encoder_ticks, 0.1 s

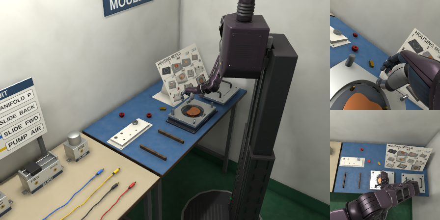R joints -16 59 -57 101 -52 -61 139, 268 -327 106, 34 -4 -94, 82 -48 32, 22, tips 13 23 104, 20 56 105, 5 59 104, -8 34 54, -18 33 49. Torso joints 936. Base. Camera 238 1174 1070, 8 -82 -57, -100 -10 0
1865,2721,1399,3196,1458,1356,3626,22,13,23,104,20,56,105,5,59,104,-8,34,54,-18,33,49,936,0,0,2048

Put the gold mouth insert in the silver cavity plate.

1892,2662,1437,3140,1465,1320,3708,30,13,19,105,20,61,105,5,60,105,-8,34,55,-18,33,51,935,0,0,2048
